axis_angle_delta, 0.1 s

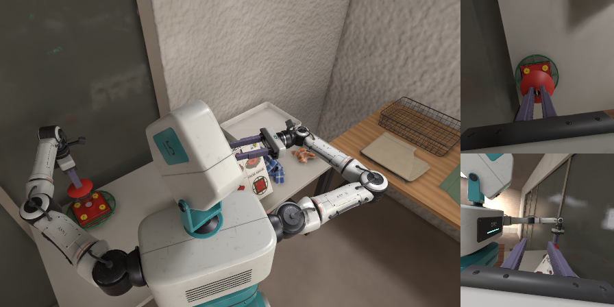R 361 -192 401, 1 100 0, 100 -1 0, 55. L 592 413 198, 0 0 -100, -94 -35 0, 16. Base. Camera -359 70 1120, 69 -23 -69, -32 -95 0

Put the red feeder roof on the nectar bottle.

right position: 0.0 0.0 0.0
left position: 0.0 0.0 -0.3; gripper: 0.0
base: 0.0 0.0 0.0
